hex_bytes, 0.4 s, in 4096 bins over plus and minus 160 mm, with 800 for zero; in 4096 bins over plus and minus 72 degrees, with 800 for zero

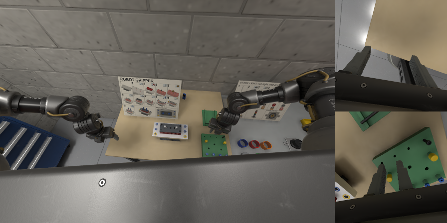R 292 692 259, 0 100 0, 92 0 -39, 22. L -334 643 198, 0 100 0, 100 0 6, 76. Base. Camera 794, 0 86 51, 100 0 0

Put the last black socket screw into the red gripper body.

89FB598EF7FC806670CD88008008008008008004F5800800800
